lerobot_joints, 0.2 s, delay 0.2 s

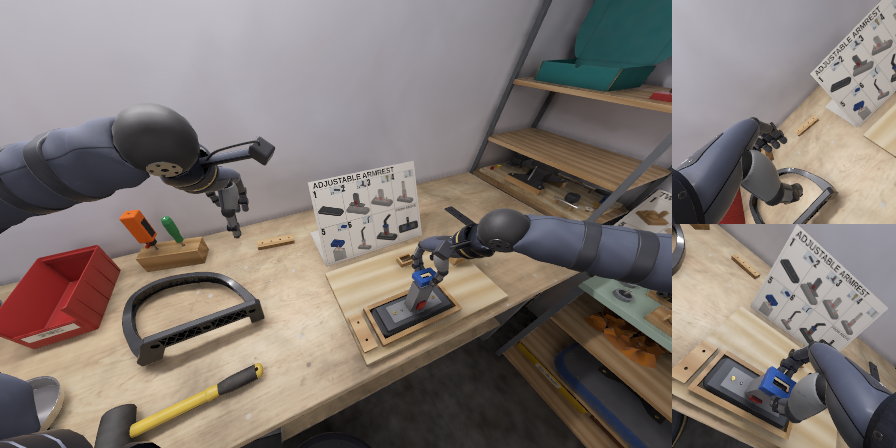R joints 101 55 -109 116 76 -52 38, 494 -168 187, -15 -2 -99, 86 49 -14, 30, tips 15 24 124, 24 69 125, 7 69 125, -10 43 56, -22 42 51. L joints 106 62 -80 131 74 -100 81, 452 248 360, 0 0 -100, -95 -31 0, 64, tips 15 -7 124, 21 -86 126, 4 -86 125, -13 -87 122, -28 -89 109. Torso joints 807. Base. Head 7 41. Camera 134 11 647, 75 10 -66, 13 -99 0
{"right_j1.pos": 100.5, "right_j2.pos": 54.7, "right_j3.pos": -109.3, "right_j4.pos": 116.2, "right_j5.pos": 75.7, "right_j6.pos": -51.8, "right_j7.pos": 38.5, "right_grip.pos": 32, "right_thumb_x.pos": 15.3, "right_thumb_y.pos": 23.7, "right_thumb_z.pos": 124.3, "right_index_x.pos": 23.8, "right_index_y.pos": 69.2, "right_index_z.pos": 125.1, "right_middle_x.pos": 7.0, "right_middle_y.pos": 69.1, "right_middle_z.pos": 125.4, "right_ring_x.pos": -10.1, "right_ring_y.pos": 43.2, "right_ring_z.pos": 55.6, "right_little_x.pos": -22.0, "right_little_y.pos": 42.2, "right_little_z.pos": 50.7, "left_j1.pos": 106.0, "left_j2.pos": 62.4, "left_j3.pos": -80.1, "left_j4.pos": 130.5, "left_j5.pos": 73.9, "left_j6.pos": -99.8, "left_j7.pos": 81.4, "left_grip.pos": 67, "left_thumb_x.pos": 15.0, "left_thumb_y.pos": -7.1, "left_thumb_z.pos": 124.3, "left_index_x.pos": 20.9, "left_index_y.pos": -86.4, "left_index_z.pos": 125.9, "left_middle_x.pos": 3.7, "left_middle_y.pos": -86.2, "left_middle_z.pos": 125.5, "left_ring_x.pos": -12.5, "left_ring_y.pos": -86.5, "left_ring_z.pos": 121.9, "left_little_x.pos": -28.0, "left_little_y.pos": -89.1, "left_little_z.pos": 109.3, "t1.pos": 807.2, "forward.pos": 0.0, "left.pos": 0.0, "turn_left.pos": 0.0, "pan.pos": 7.4, "tilt.pos": 41.2}

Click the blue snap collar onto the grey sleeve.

{"right_j1.pos": 99.3, "right_j2.pos": 54.6, "right_j3.pos": -109.5, "right_j4.pos": 115.8, "right_j5.pos": 75.0, "right_j6.pos": -50.6, "right_j7.pos": 38.2, "right_grip.pos": 16, "right_thumb_x.pos": 17.9, "right_thumb_y.pos": 51.6, "right_thumb_z.pos": 115.4, "right_index_x.pos": 22.2, "right_index_y.pos": 57.0, "right_index_z.pos": 121.9, "right_middle_x.pos": 5.6, "right_middle_y.pos": 55.2, "right_middle_z.pos": 120.3, "right_ring_x.pos": -10.4, "right_ring_y.pos": 42.6, "right_ring_z.pos": 55.7, "right_little_x.pos": -21.5, "right_little_y.pos": 41.8, "right_little_z.pos": 51.1, "left_j1.pos": 106.0, "left_j2.pos": 62.5, "left_j3.pos": -80.1, "left_j4.pos": 130.6, "left_j5.pos": 73.9, "left_j6.pos": -99.8, "left_j7.pos": 81.4, "left_grip.pos": 67, "left_thumb_x.pos": 15.0, "left_thumb_y.pos": -7.2, "left_thumb_z.pos": 124.3, "left_index_x.pos": 20.9, "left_index_y.pos": -87.3, "left_index_z.pos": 125.8, "left_middle_x.pos": 3.7, "left_middle_y.pos": -86.4, "left_middle_z.pos": 125.5, "left_ring_x.pos": -12.5, "left_ring_y.pos": -86.7, "left_ring_z.pos": 121.9, "left_little_x.pos": -28.0, "left_little_y.pos": -89.1, "left_little_z.pos": 109.3, "t1.pos": 807.2, "forward.pos": -0.1, "left.pos": 0.0, "turn_left.pos": 0.0, "pan.pos": 7.5, "tilt.pos": 41.2}
